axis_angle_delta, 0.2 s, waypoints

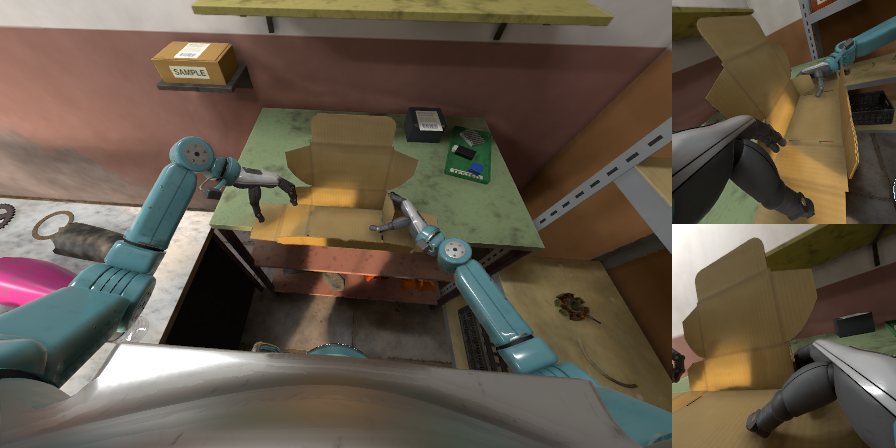R 521 -87 816, 22 87 -45, 95 -10 28, 78, tips 28 1 123, 21 95 125, 4 95 125. L 487 186 857, -23 -21 -95, -62 78 -3, 81, tips 15 1 125, 21 -95 125, 5 -95 125. Base. Head 4 57. Camera 141 5 1339, 54 4 -84, 7 -100 0

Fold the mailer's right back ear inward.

right position: -0.4 0.1 -0.9; rotation: -0.85 -0.40 0.33 1.3; gripper: 9.2; thumb: -1.7 -1.4 -0.4; index: 0.0 -0.1 0.0; middle: 0.0 0.0 0.0
left position: 0.1 2.0 0.1; rotation: -0.36 0.46 0.81 9.2; thumb: 0.0 0.1 0.0; index: 0.0 0.0 0.0; middle: 0.0 0.0 0.0
base: 0.0 0.0 0.0
